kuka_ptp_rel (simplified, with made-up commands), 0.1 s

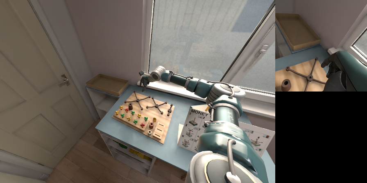R joints 76 71 -79 89 72 -47 46, 625 -375 1156, 12 28 -95, 95 -31 3, 43, tips 16 8 124, 15 88 126, 6 44 74, -10 40 66, -21 39 59. Torso joints 883. Base. Head -30 40. Camera 127 -49 1614, 66 -38 -64, -50 -87 0

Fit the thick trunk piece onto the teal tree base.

PTP_REL {A1 -2.03, A2 -1.47, A3 -0.28, A4 -0.08, A5 -3.28, A6 2.28, A7 5.01}
GRIP(37.0)
SET_thumb({thumb_x -0.9, thumb_y -5.4, thumb_z 0.5})
SET_index({index_x -0.1, index_y 3.6, index_z 0.0})
SET_ring({ring_x 0.0, ring_y 0.0, ring_z 1.0})
SET_little({little_x -0.3, little_y -1.0, little_z -0.1})
